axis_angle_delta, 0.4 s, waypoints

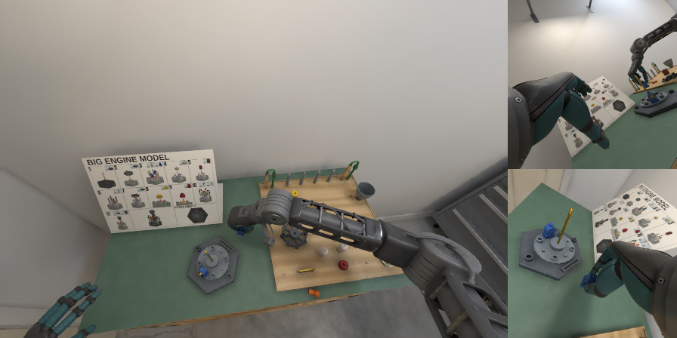R 481 5 84, 1 0 -100, 37 93 0, 9, tips 15 30 124, 15 63 125, 7 45 63, -10 43 56. L 299 376 150, 64 -42 -64, -55 34 -76, 96, tips 15 12 123, 21 -106 124, 4 -106 125, -13 -107 122. Base. Camera 235 -9 722, 62 -8 -78, -12 -99 0

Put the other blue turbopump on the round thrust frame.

right position: -3.8 6.0 0.5; rotation: -0.01 0.01 -1.00 16.4; gripper: 0.0; thumb: 0.1 1.6 -0.5; index: 0.2 -1.4 -0.4; middle: 0.0 0.0 0.0; ring: 0.0 0.0 0.0
left position: 0.0 0.0 0.0
base: 0.0 0.0 0.0
